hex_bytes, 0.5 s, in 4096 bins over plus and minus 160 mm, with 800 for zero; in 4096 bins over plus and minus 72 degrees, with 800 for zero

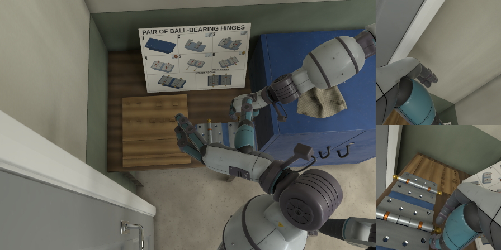R 208 1310 426, -5 99 -13, -99 -3 14, 12, tips 22 35 153, 23 81 155, 8 54 93. L 53 678 228, -18 37 91, 96 -14 24, 119, tips 21 14 152, 30 -130 154, 6 -130 154. Base. Camera 1385, 0 96 29, 100 0 0

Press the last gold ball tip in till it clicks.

7097877FE800800800E477EA802806800800800800800800800800800800800800000800800800800800800800800800800800800
